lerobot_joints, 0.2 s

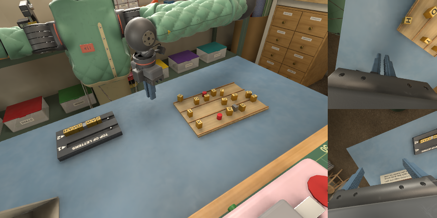R joints 114 67 -84 111 -71 112 -132, 632 -409 274, 0 0 -100, 0 100 0, 110. L joints 103 47 -92 122 101 -92 5, 631 142 76, 0 0 -100, 94 35 0, 10. Torso joints 454. Camera 1120 37 442, -72 22 -66, 36 93 -8
{"right_j1.pos": 113.6, "right_j2.pos": 67.0, "right_j3.pos": -83.5, "right_j4.pos": 111.0, "right_j5.pos": -70.6, "right_j6.pos": 112.3, "right_j7.pos": -131.7, "right_grip.pos": 100, "left_j1.pos": 102.7, "left_j2.pos": 47.1, "left_j3.pos": -92.2, "left_j4.pos": 121.8, "left_j5.pos": 100.7, "left_j6.pos": -91.5, "left_j7.pos": 4.8, "left_grip.pos": 9, "t1.pos": 454.0}

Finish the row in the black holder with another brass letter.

{"right_j1.pos": 113.6, "right_j2.pos": 67.0, "right_j3.pos": -83.6, "right_j4.pos": 111.0, "right_j5.pos": -70.5, "right_j6.pos": 112.3, "right_j7.pos": -131.7, "right_grip.pos": 100, "left_j1.pos": 102.6, "left_j2.pos": 48.0, "left_j3.pos": -92.2, "left_j4.pos": 122.0, "left_j5.pos": 100.6, "left_j6.pos": -91.7, "left_j7.pos": 4.9, "left_grip.pos": 12, "t1.pos": 453.9}
